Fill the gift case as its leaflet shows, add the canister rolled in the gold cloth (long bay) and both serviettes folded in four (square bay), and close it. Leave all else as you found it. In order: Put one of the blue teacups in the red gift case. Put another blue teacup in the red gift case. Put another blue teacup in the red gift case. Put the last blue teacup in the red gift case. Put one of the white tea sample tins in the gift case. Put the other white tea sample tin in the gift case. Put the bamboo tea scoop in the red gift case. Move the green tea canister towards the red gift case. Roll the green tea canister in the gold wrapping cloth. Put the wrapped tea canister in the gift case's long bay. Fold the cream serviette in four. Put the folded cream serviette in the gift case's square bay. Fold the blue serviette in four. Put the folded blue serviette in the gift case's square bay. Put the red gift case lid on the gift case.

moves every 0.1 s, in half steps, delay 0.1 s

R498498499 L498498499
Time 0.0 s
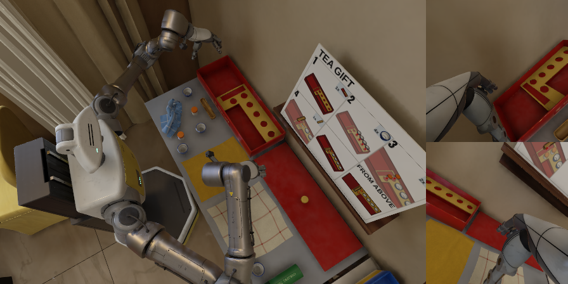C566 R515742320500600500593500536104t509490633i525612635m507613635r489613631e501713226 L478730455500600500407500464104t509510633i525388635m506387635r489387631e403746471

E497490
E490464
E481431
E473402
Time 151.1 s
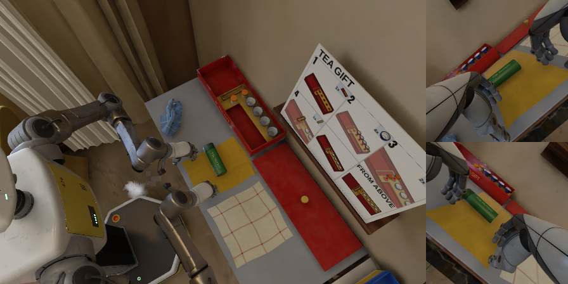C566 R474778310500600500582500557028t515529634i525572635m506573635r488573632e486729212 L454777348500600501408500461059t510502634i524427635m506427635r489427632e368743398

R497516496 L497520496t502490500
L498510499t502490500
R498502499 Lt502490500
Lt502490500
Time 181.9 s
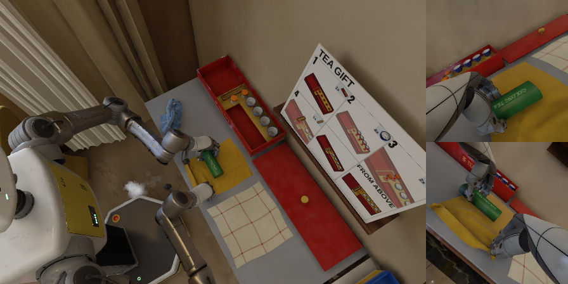C566 R473784310500600500581500558000t518546636i524557637m508556637r489552631e484732212 L478780353508598484411500454046t513481634i525419635m506418635r489419632e375744395

Rt503526490 Lt501479496i499512498m500507499r500503499
Rt503526490 Lt501479496r500504499
Rt503526490 Lt501479496
Rt503526490 Lt501479496r500503500
Rt503526490 Lt501479496
Rt503526490 Lt501479496
Rt503526490 Lt501479496
Rt503526490 Lt501479496
Rt503526490 Lt501479496
Rt503526490 Lt501479496
Rt503526490 Lt501479496r500504499
Rt503526490 Lt501479496
Rt503526490 Lt501479496
Rt503526490 Lt501479496r500503499
Rt503526490 Lt501479496
Rt503526490 Lt501479496
Rt503526490 L498498499t501479496
Rt503526490 L498492499t501479496
Rt503526490 L499486497t501479496
Rt503526490 L505482496t501479495r500502500
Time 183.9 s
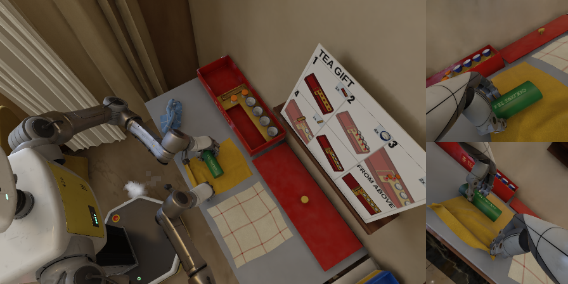C566 R473784310500600500581500558000t518546636i524557637m508556637r489552631e484732212 L478780353508598484411500454046t513481634i525419635m506419635r489420631e376744395

Rt503526490 L508480493t501479495
Rt503526490 L515486490500498500500t501479496
Rt503526490 L519492487t501479496r500503499
Rt503526490 L521496487501498498500t500479496
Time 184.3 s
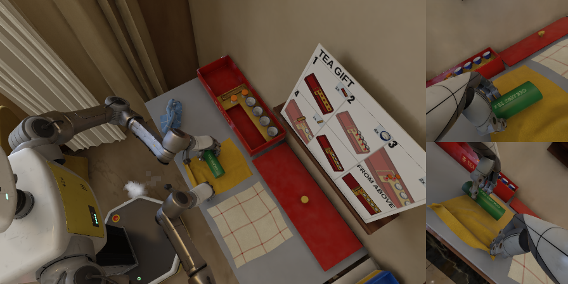C566 R473784310500600500581500558000t518546636i524557637m508556637r489552631e484732212 L480777352508598484411500454045t513481634i525419635m506419635r489419631e379744394

Rt503526490 L521498487501496498500t500479496
Rt503526490 L519498486t500479496r500502500
Rt503526490 L518500489500498500500t500479496
Rt503526490 L512508491500498500500t500479496
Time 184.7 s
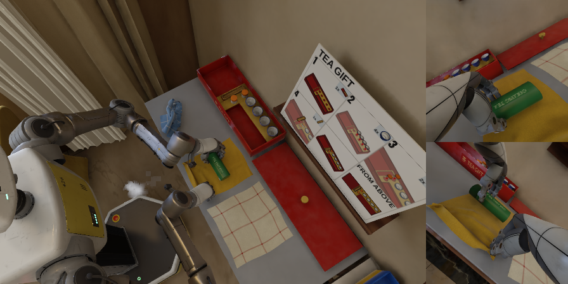C566 R473784310500600500581500558000t518546636i524557637m508556637r489552631e484732212 L485777349509598485412500452045t513481634i525420635m506419635r489420631e384744391

Rt503526490 L508514493t500479496
Rt503526490 L502514497t500479496r500503500
Rt503526490 L498510499t500479496e502498501
Rt503526490 Lt500479496
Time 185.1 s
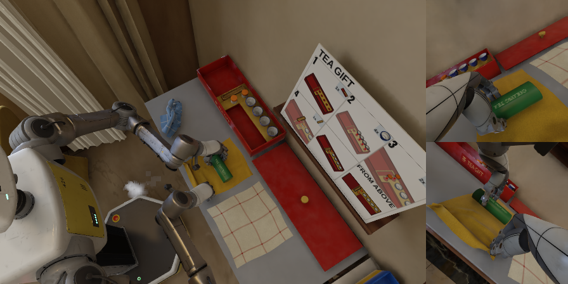C566 R473784310500600500581500558000t518546636i524557637m508556637r489552631e484732212 L487780348508599485413500451045t513481634i525419635m506419635r489419631e385745388

Rt503526490 Lt500479496
Rt503526490 Lt500479496r500504499
Rt503526490 Lt500479496
Rt503526490 Lt500480496i500510498r500503499
Rt503526490 Lt500490498i500505499m500503499r500501500
Rt503526490 Lt500501500i499500500m500500501r500500501
Rt503526490 L498500499i499499500m500499500r500499500
Rt503526490 Li500499500m500499500r500499500
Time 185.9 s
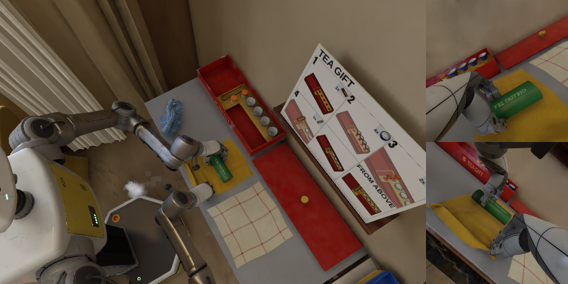C566 R473784310500600500581500558000t518546636i524557637m508556637r489552631e484732212 L487780348509599485413500451047t513482634i525419635m507419636r489419632e385745389

Rt503526490 Lt500500499i500499500m500499499r500499500
Rt503526490 Lt500501500i500498500m500498500r500498500
Rt503526490 Lt499505500i500495500m500494500r500494500
Rt503526490 Lt499508500i500492500m500492500r500490500
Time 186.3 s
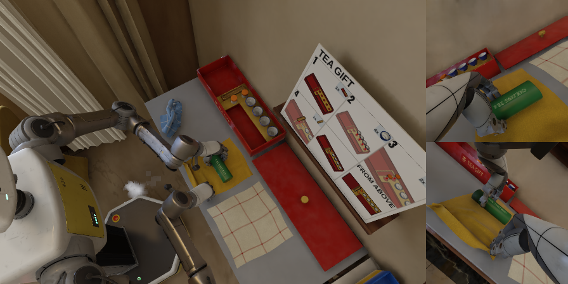C566 R473784310500600500581500558000t518546636i524557637m508556637r489552631e484732212 L487781348509599485413500451050t513484633i524417635m507417635r489418632e385745389

Rt503526490 Lt499506500i500493500m500493500
Rt503526490 Lt500503500
Rt503526490
Rt503526490 Lt500499500
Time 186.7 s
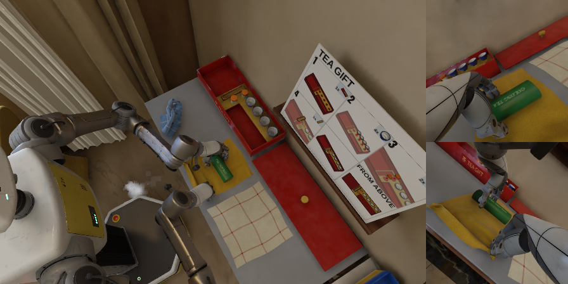C566 R473784310500600500581500558000t518546636i524557637m508556637r489552631e484732212 L487781348509598485413500451065t512490634i525409635m507409636r489408632e385745389

Rt503526490
Rt503526490
Rt503526490
Rt503526490
Rt503526490
Rt503526490
Rt503526490
Rt503526490
Rt503526490
Rt503526490
Rt503526490
Rt503526490
Rt503526490 L498488499
Rt503526490 L498474499
Rt503526490 L496458500
Rt503526490 L491448500
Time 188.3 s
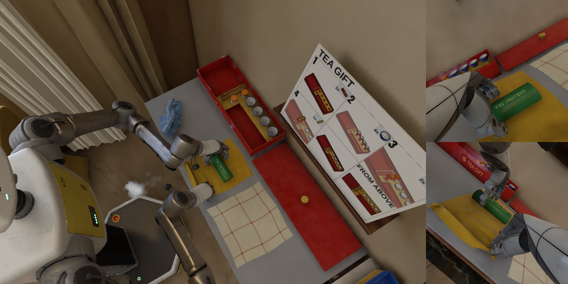C566 R473784310500600500581500558000t518546636i524557637m508556637r489552631e484732212 L487777348509598485413500451065t512490634i525409635m507409636r489408632e386744389

Rt503526490 L473456499503502502500
Rt503526490 L453474499509504505500
Rt503526490 L441490499510506506500e479494521
Rt503526490 L439498498509506505500e475494520
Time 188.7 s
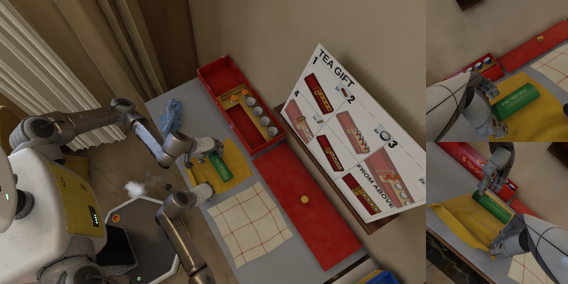C566 R473784310500600500581500558000t518546636i524557637m508556637r489552631e484732212 L479769348507599490412501453065t512490634i525409635m507409636r489408632e384742393

Rt503526490 L439500498508506507500
Rt503526490 L439500498508506507500
Rt503526490 L437502497509508505500
Rt503526490 L440500496509506505500
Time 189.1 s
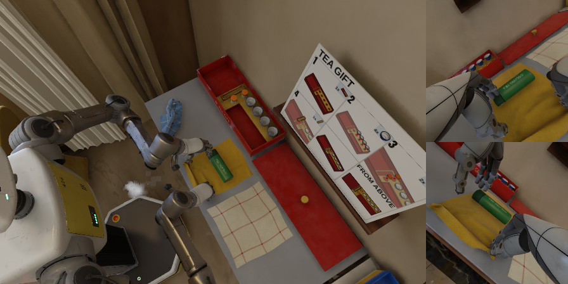C566 R473784310500600500581500558000t518546636i524557637m508556637r489552631e484732212 L466770348503600496409501458065t512490634i525409635m507409636r489408632e377742396

Rt503526490 L451500498508504507500
Rt503526490 L464500498506504506500
Rt503526490 L479500500
Rt503526490
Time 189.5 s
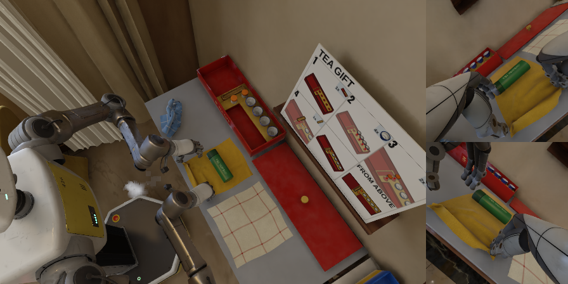C566 R473784310500600500581500558000t518546636i524557637m508556637r489552631e484732212 L458770348500600500408500460065t512490634i525409635m507409636r489408632e373743398

Rt503526490
Rt503526490
Rt503526490
Rt503526490 L497500498t501496500i500503500m500503499r500502500
Rt503527490 L497502498t501493501i500507500m500506500r500506500
Rt503527490 L495508497t502490501i500510500m500509500r500509500
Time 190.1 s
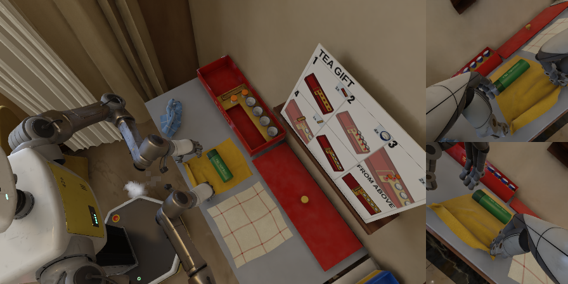C566 R473784310500600500581500558000t518546636i524557637m508556637r489552631e484732212 L457770348500600500408500460061t512488634i524410635m507410635r489409632e373743398

Rt503527489 L493512496t501495500i500506500
Rt503527489i497483493 L493514496t500495499i500502500m500501500r500506500
Rt503527489 L493516496t500501500m500501500r500501500
Rt503527489 L492516498t500498500i500504500m500504500r500503500e492500502
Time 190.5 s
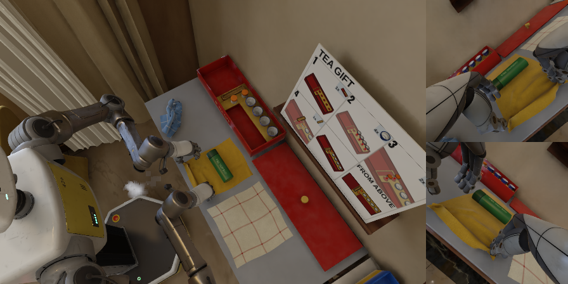C566 R473784310500600500581500558000t518546636i524557637m508556637r489552631e484732212 L457772347500600500408500460046t514480634i524418635m507417635r489417632e371744397

Rt503527489m498489495 L492516498t500498500i500502500m500501500
Rt503527489 L493514496t501489498i500506499m500503499
Rt503527489 L495510497t500499500i500501500m500502500
Rt503527489 L497506498t500498500i500502500m500502500
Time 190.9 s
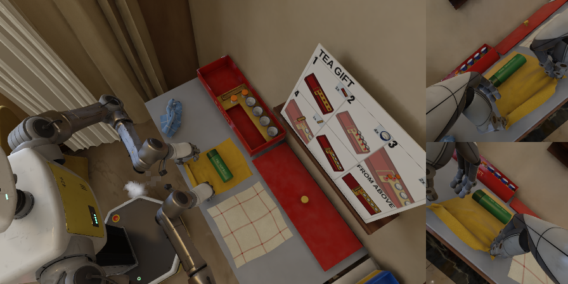C566 R473784310500600500581500558000t518546636i523558637m506555637r489552631e484732212 L455776347500600500408500460040t514476634i524421635m507419635r489420632e369744397

Rt503527489 Lt500493499i500505500m500503500
Rt503527489 Lt500502500i500499500m500500501
Rt503527489 Lm500499500
Rt503527490 Lt499506501m500499500
